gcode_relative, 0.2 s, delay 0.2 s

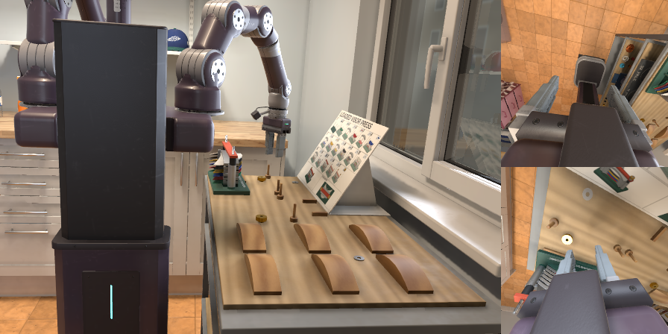R 394 -466 130, -1 1 -100, -84 -55 0, 40. L 393 130 290, 0 0 -100, 0 -100 0, 94. Base. Camera -1149 -147 455, 96 -15 -24, -14 -99 6

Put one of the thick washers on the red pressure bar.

T1 G91 G1 X11.8 Y-32.2 Z-16.5 A-0.1 B0.0 C-11.7 S40.3
T2 G91 G1 X0.1 Y-0.4 Z0.0
